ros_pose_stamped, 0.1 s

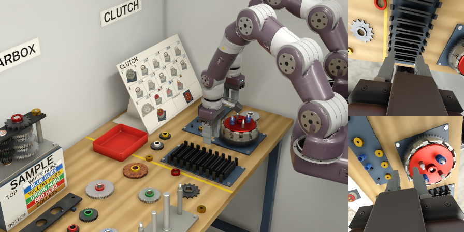R 451 -252 132, -1 0 -100, -96 27 1, 30. L 428 14 135, -1 0 -100, -14 -99 0, 45. Base. Camera -35 1343 1019, 36 -79 -50, -91 -41 0
right_pose: {position: {x: 0.4509, y: -0.2522, z: 0.1320}, orientation: {x: 0.604, y: -0.797, z: -0.004, w: 0.003}}
right_gripper: {position: 0.0297}
left_pose: {position: {x: 0.4280, y: 0.0137, z: 0.1349}, orientation: {x: 0.998, y: -0.069, z: -0.004, w: 0.000}}
left_gripper: {position: 0.0451}
base: {forward: 0.0000, left: 0.0000, turn_left: 0.000}

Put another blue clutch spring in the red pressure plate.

right_pose: {position: {x: 0.4891, y: -0.2605, z: 0.1210}, orientation: {x: 0.670, y: -0.743, z: -0.002, w: 0.001}}
left_pose: {position: {x: 0.4273, y: 0.0139, z: 0.1351}, orientation: {x: 0.998, y: -0.069, z: -0.004, w: 0.000}}
base: {forward: -0.0001, left: 0.0000, turn_left: 0.000}
